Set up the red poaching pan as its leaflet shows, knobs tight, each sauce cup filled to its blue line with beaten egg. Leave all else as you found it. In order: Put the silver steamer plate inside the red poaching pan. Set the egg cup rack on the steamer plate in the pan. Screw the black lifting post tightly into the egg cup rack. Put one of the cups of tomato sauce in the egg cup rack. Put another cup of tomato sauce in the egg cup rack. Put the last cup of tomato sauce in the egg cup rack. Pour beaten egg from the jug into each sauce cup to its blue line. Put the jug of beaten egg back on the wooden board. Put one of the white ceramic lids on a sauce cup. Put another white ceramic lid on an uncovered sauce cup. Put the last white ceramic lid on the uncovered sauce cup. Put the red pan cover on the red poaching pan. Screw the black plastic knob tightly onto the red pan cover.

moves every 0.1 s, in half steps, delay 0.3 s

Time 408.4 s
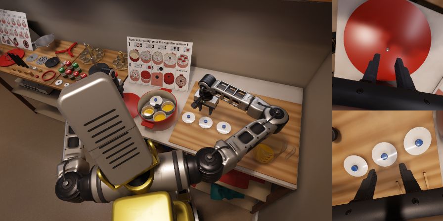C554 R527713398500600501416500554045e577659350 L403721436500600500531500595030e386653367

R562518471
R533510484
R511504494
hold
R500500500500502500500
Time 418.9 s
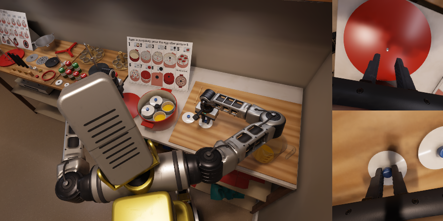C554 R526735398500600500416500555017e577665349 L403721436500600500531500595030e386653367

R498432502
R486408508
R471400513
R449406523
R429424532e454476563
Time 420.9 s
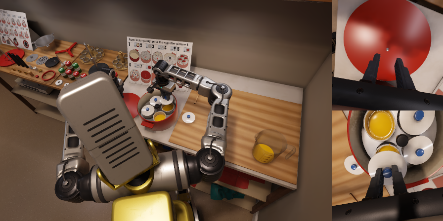C554 R474705420500600500416500555017e534657381 L403721436500600500531500595030e386653367

R500554500
R500552500
R500540500
R500528500
R500520500
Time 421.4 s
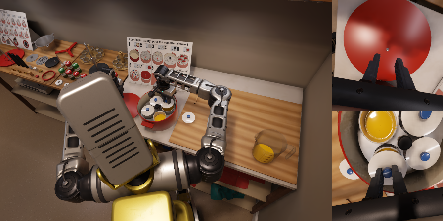C554 R474714421500600500416500555017e534661381 L403721436500600500531500595030e386653367

R500516500500500500528
R500510500
hold
hold
hold
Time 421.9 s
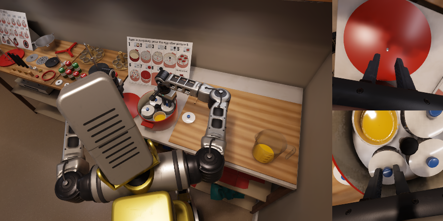C554 R474721421500600500416500555038e534665380 L403721436500600500531500595030e386653367

hold
R502468498
R507436495500504500500
R533426486500524500500
R564440471500544500500
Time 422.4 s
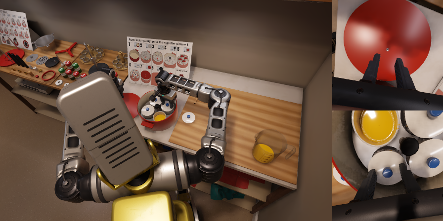C554 R474720420500600500416500555045e534665380 L403721436500600500531500595030e386653367

R588464461500560500500
R598492455498568500500
R593526456498566500500
R580552464498556500500
R549564478500536500500
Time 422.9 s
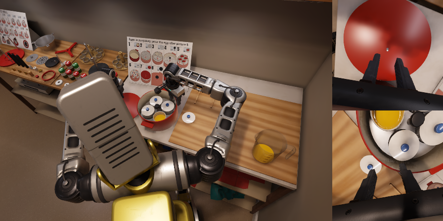C554 R489706414500600501440499580045e547659376 L403721436500600500531500595030e386653367

R520562491
R505538497e503508496
R500514500498500500500e500496502
R500500500e500494502
Re498502502
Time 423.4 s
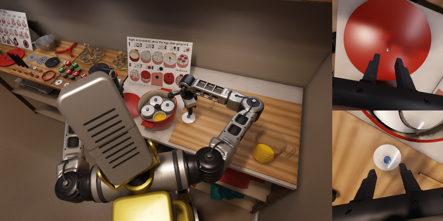C554 R503718408500600501471499596045e562664366 L403721436500600500531500595030e386653367

hold
hold
R500526500
R500550500
R500560500
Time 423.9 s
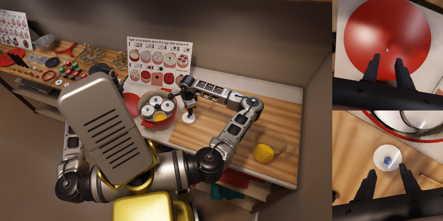C554 R503719408500600500471500596045e562664366 L403721436500600500531500595030e386653367

R500554500
R500542500
R500530500
R500516500
hold
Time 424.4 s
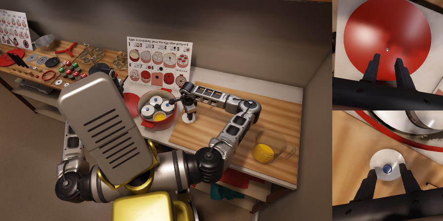C554 R503732407500600499470501596045e561668366 L403721436500600500531500595030e386653367

hold
R500498500500500500460
R500500500500500500460
R500500500502500500460
R500500500502500500482
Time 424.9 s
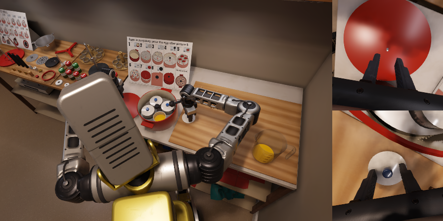C554 R503735408500600500470500596045e561670366 L403721436500600500531500595030e386653367

hold
hold
hold
hold
R502468500
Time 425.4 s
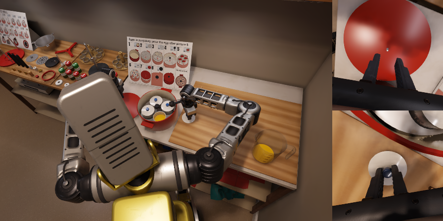C554 R503734407500600500470500596017e561670366 L403721436500600500531500595030e386653367

R500434500
R494406501500498500500
R484398499498494500500
R460402497498480498500
R432418492500466498500
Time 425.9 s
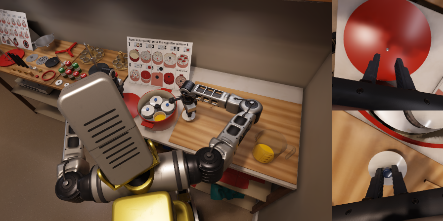C554 R503725407500600501470499596017e562667366 L403721436500600500531500595030e386653367

R408448489500456500500e437476543
R396476489500448500500e425480545
R390494488498444500500e415490543
R390498488500446500500
R406500489500454502500
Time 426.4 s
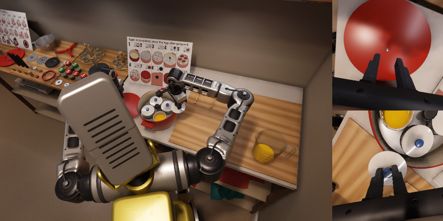C554 R487705406500600500446500584017e553659373 L403721436500600500531500595030e386653367

R430500493500464502500
R464500497500480502500
R488500500
hold
R500500500
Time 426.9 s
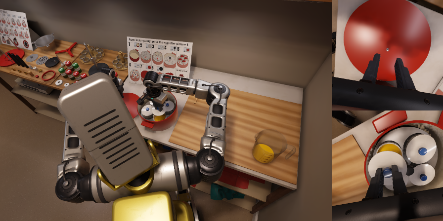C554 R463705403500600499416501555017e532657381 L403721436500600500531500595030e386653367

R500504500 L500504500
R500522500 L500526500
R500544500 L500548500
R500556500 L500558500
R500552500 L500554500e514526503
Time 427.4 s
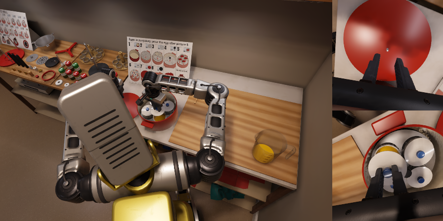C554 R462705403500600500416500554017e531658382 L403721436500600500531500595030e386654367

R500540500 L502542498
R500526500 L502528500
R500520500 L498516500
R500516500
R500510500 L500500500
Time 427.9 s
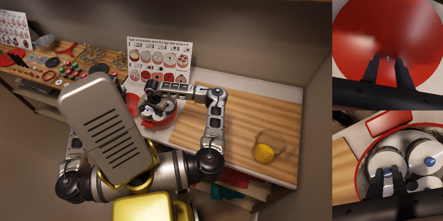C554 R462718403500600500416500554017e531663381 L404734436500600500531500595030e389661368

hold
hold
L500500500500500500470
hold
hold
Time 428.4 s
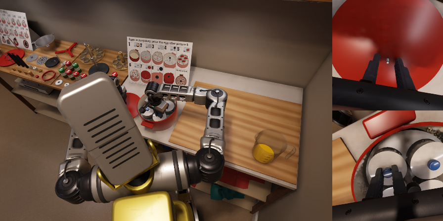C554 R462721403500600500416500554017e531665381 L403736436500600500531500595030e389662368

hold
R500500500500500500528
hold
hold
hold
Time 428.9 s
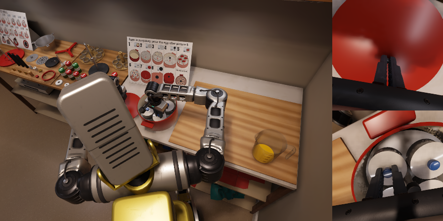C554 R462721403500600500416500554017e531665381 L403736436500600500531500595005e389662368

hold
hold
R502468498 L500470500
R509438496 L500434500
R532426481502496500500 L499394504
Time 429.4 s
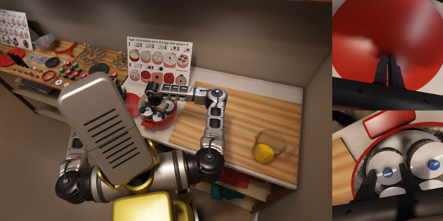C554 R462721403500600500416500554045e531665381 L403736436500600500531500595005e389662368

R561438465502492500500 L504372501
R586464453500490500500 L517374495500504500500e493430493
R597488447498488500500 L532390490500512500500e501436492
R600504445498486498500 L565430477500524500500e509454496
R600508445498486498520 L593466468500534500500e516470499
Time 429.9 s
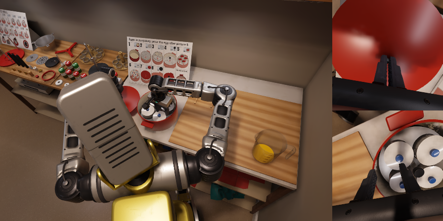C554 R471706399499600501414499551045e538659380 L404715436500600500531500595005e386652367

R600514443498486500500 L608488463500538500500e526482503
R600518443500486500500 L608490465500538500500e536486505
R600524445500488500500 L608492463500538498500e540490505
R597526447498488500500 L608492463500538498500e546492504
R597528447498488500500 L608494463500538500500e554496504
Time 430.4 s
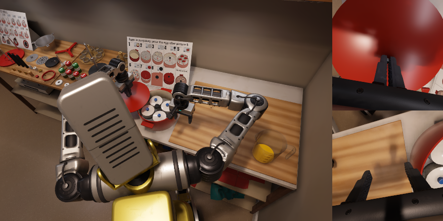C554 R495707386500600500409500542065e564659365 L422704430499600500552501585005e389642367

R597528447500486500500 L604492464500538500500e560498505
R598530445500486500500 L587494469500532500500e553500502
R593528448498488498500 L565494477500524500500e541500497
R577522457498490498500 L535494488500512500500e523500498
R559518466500492500500 Le506500499
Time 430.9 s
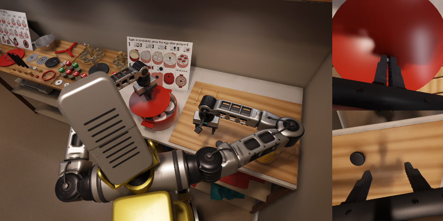C554 R524715371499600500404499529065e584658336 L453704420500600500580500559005e402641368

R532510481
hold
L500492500
hold
R500498498
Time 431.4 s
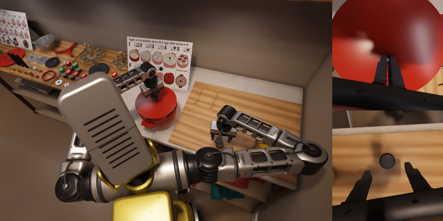C554 R539720362499600500403499522065e589654311 L459704418500600500585501553005e408642368

hold
L500492498
hold
hold
hold
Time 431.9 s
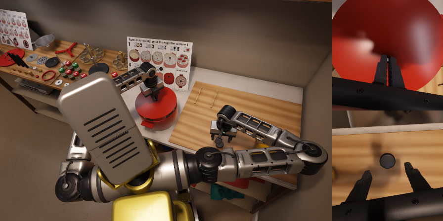C554 R539720362500600500403500522065e589654311 L459704418500600500585501553005e408642368

R500526500 L498508498
R500550500 L498522498
R500560498 L500524500e502512502
R502552498 L500514500e502504500
R500540498 L500508498e500502500
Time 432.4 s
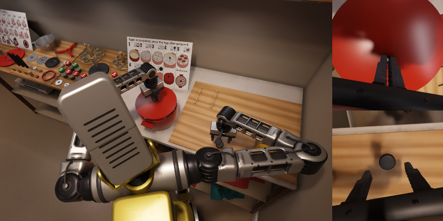C554 R539723362500600500403500522065e589654311 L459706418500600500585500553005e408642368

R500528500 L500506498e500502500
R500516500
L500496498
L500494498
R500498498500500500460
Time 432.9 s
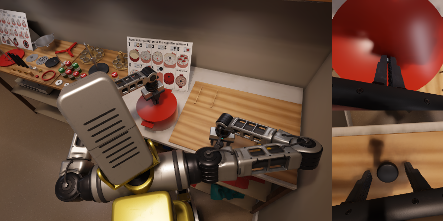C554 R539734362500600500403500522065e589655315 L459711418500600500585500553005e408645369

R500498500500500500460
R500500500500500498460
R500500500500500498490
R498500498500500500490
R498500498500500502490
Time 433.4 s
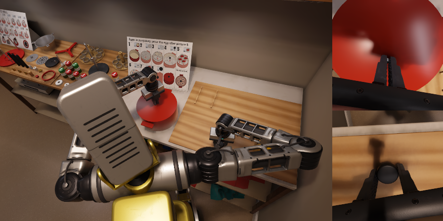C554 R539735362500600500403500522038e589655315 L459711418500600500585500553005e408645369

hold
R502500500500500500500
hold
hold
hold
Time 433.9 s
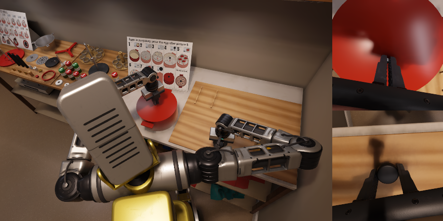C554 R539735362500600500403500522038e589655316 L459711418500600500585500553005e408645369

L500500498500502500525
hold
L500502498500500500500
hold
R498482500 L498502500
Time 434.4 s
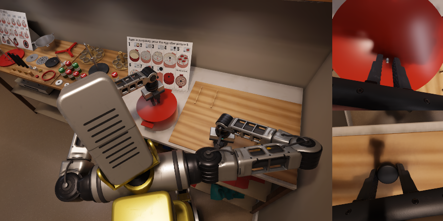C554 R539735362500600500403500522038e589655316 L459711418500600500585500553030e408645369

R498452500
R497424504 L498484502
R493404507500496500500 L494456501
R479398514500492500500 L473440503
R461404525498488500500 L442442506e453462491
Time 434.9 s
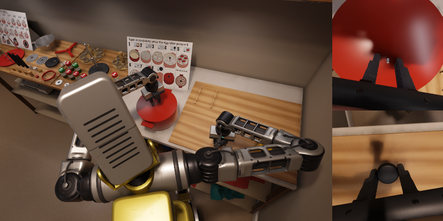C554 R539728362500600500403500523038e589655314 L459711418500600500585500553030e407645369

R442420540498482500500 L415454511e435464488
R427438552500476500500 L398472514e427478489
R416460560500470500500 L394484513e423492486
R411480563500470500500e446502630 L392488513e430494485
R409492565500470500500 L394488513e434496482
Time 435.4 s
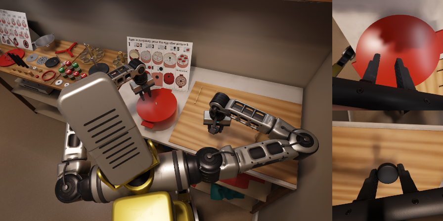C554 R529704369500600500401500512038e588656323 L446698419500600500585500553030e399637367

R409498565500468500500 L394488513e440498481
R407500564502468500500 L394486513e445500480
R407500564502468500500 L394486513e449500478
R409500565502470500500 L404488511e459500480
R409500565502470502500 L423492510
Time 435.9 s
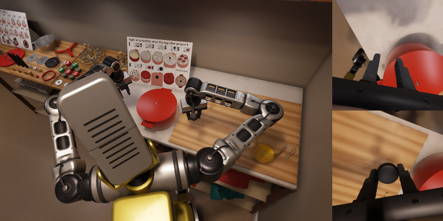C554 R506700385501600499401500483038e573657355 L417694423500600500585500553030e380635362

R408502567502468502500 L452494507
R408502567500468500500 L479498502
R409500565500468500500
R411500565502470502500
R420500559502472502500
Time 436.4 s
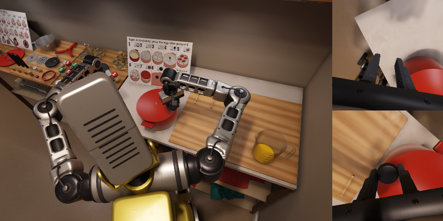C554 R481700402500600499410500456038e550657375 L397692425500600500585500553030e370636358

R434500549502478500500
R457500533504484501500
R483502515
hold
R502500502
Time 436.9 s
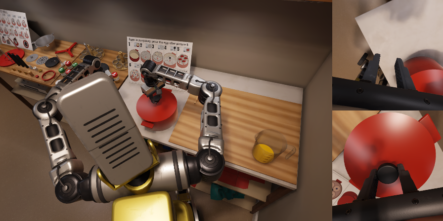C554 R462700416501600499423500437038e524655383 L397692425500600500585500553030e370636358

hold
R500500500
hold
hold
hold
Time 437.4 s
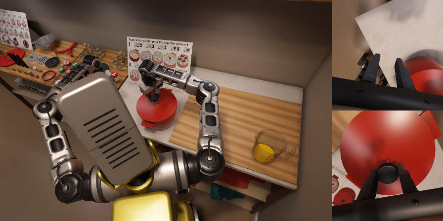C554 R459700418500600500425500434038e522655383 L397692425500600500585500553030e370636358

L500500502
hold
hold
hold
R500518502
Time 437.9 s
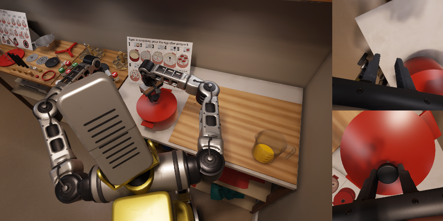C554 R459700418500600501425500434038e522655383 L397692425500600500585500553030e370636358

R500534502
R500534502
R500520500
R500510500
R500504500
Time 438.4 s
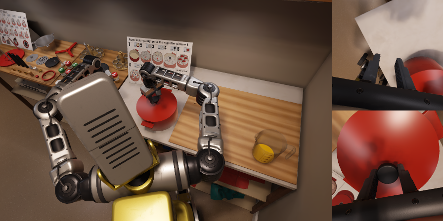C554 R459705418500600500425500434038e522657383 L397692425500600500585500553030e370636358

hold
hold
R500506500
R500510500500508500500
R500508500500546500500
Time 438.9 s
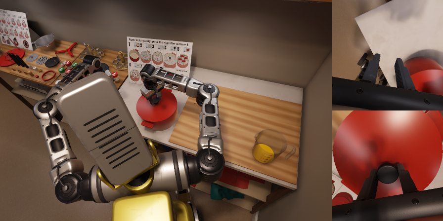C554 R459707418500600500425500434038e522659383 L397692425500600500585500553030e370636358

R500504500500588500500
R500504500500610500500
R500504500500614500500 L500502500
R500504500500614500500
R500504500500614500500
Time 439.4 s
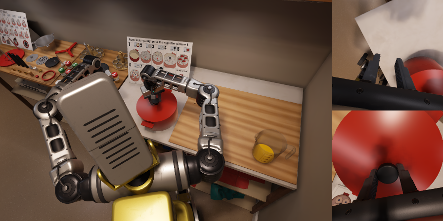C554 R459708418500600500404500471038e522659383 L397692425500600500585500553030e370636358

R500504500500614500500
R500504500500616500500
R500504500500616500500
R500504500500614500500
R500504500500614500500
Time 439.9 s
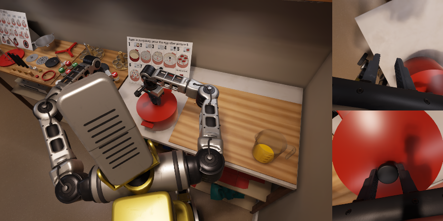C554 R459708418500600500427500569038e522660383 L397692425500600500585500553030e370636358

R500504502500614500500
R500504502500614500500
R500504502502614500500
R500504502502616500500
R500504502500616500500
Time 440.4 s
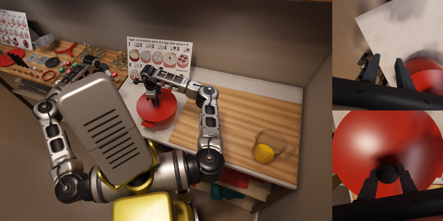C554 R459708418500600500523500597038e522661383 L397692425500600500585500553030e370636358

R500504502500614500500
R500504502500614498500
R500504502500614498500
R500504502502614500500
R500504502502614498500
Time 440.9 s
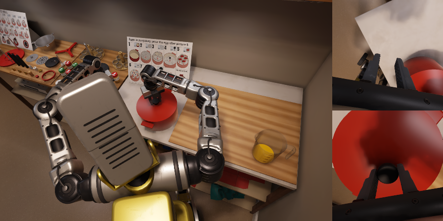C554 R459708418500600500592500539038e522663383 L397692425500600500585500553030e370636358

R500504502500616498500
R500504502500616500500
R500504502500614500500
R500504502500614500500
R500504502500608500500
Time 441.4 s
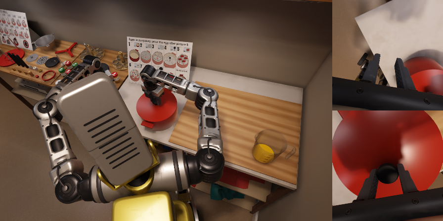C554 R459708418500600500573500431038e521664383 L397692425500600500585500553030e370636358

R500504502500568500500
R500504500500526500500
hold
hold
R500500500500500500500
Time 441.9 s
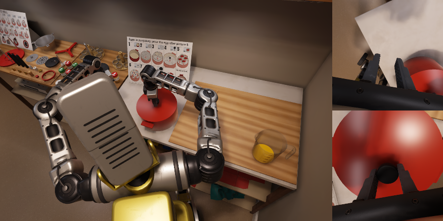C554 R459708418500600500499500400038e521666383 L397692425500600500585500553030e370636358

hold
hold
hold
R500502500500452500510
R500504500500406500509
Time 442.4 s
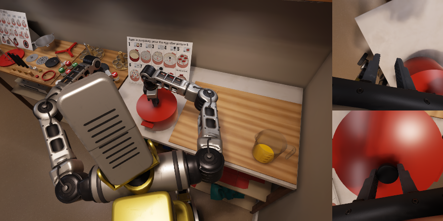C554 R459708418500600500498500400038e521666383 L397692425500600500585500553030e370636358

R500504500500386500500
R500500502500386500500
R500498500500384500500
R500500500500384500500
R500500500500386500500
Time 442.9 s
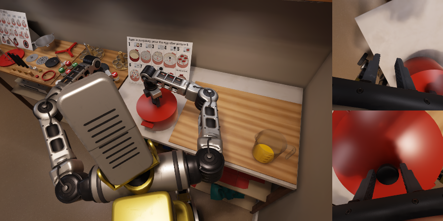C554 R459709418500600500558500419048e521665383 L397692425500600500585500553030e370636358

R500500500500386500500
R500500500500386500500
R500500500500386500500
R500500500500386500500
R500500500500386500500
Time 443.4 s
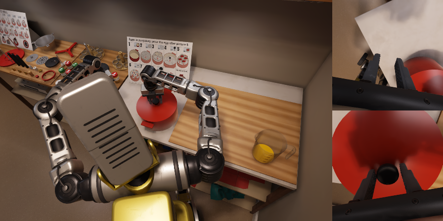C554 R459709418500600500599500510047e522663383 L397692425500600500585500553030e370636358

R500500500500386500500
R500500500500386500500
R500500500500386500500
R500500500500386500500
R500500500500384500500
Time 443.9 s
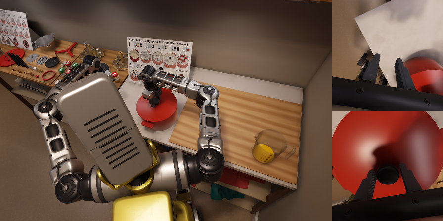C554 R459709418500600500541500591047e522661383 L397692425500600500585500553030e370636358

R500500500498384500500
R500500500498386500500
R500500500500386500500
R500500500500386500500
R502500500500386500500
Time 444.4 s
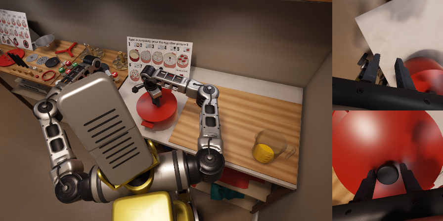C554 R459709418500600500441500581047e522660383 L397692425500600500585500553030e370636358

R500500500500386500500
R500500500500386500500
R500500500500386500500
R500500502500392500500
R500500500500432500500
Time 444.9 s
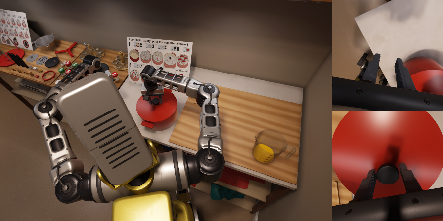C554 R459709418500600500400500490047e522659383 L397692425500600500585500553030e370636358

R500500500500474500500
hold
hold
R500500500500548500460
R500500500500594500460
